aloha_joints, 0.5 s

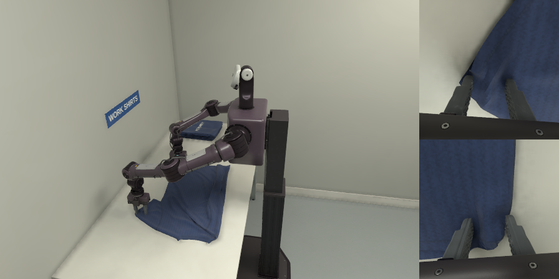R joints 70 38 -94 72 -70 -10 28, 529 -245 815, 0 -1 -100, 100 8 0, 41. L joints 69 22 -87 42 -72 -10 24, 600 224 815, 0 0 -100, -100 -9 0, 41. Torso joints 785. Base. Camera -84 1341 1909, 21 -86 -47, -97 -22 -4
[1.213, 0.379, -1.513, 0.739, -1.264, -0.170, 0.412, 0.37, 1.230, 0.665, -1.645, 1.254, -1.214, -0.174, 0.492, 0.38, 0.785, 0.000, 0.000, 0.000]

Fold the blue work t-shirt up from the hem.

[1.210, 0.378, -1.515, 0.735, -1.261, -0.168, 0.408, 0.31, 1.230, 0.660, -1.645, 1.243, -1.215, -0.170, 0.487, 0.29, 0.784, 0.000, 0.000, 0.000]
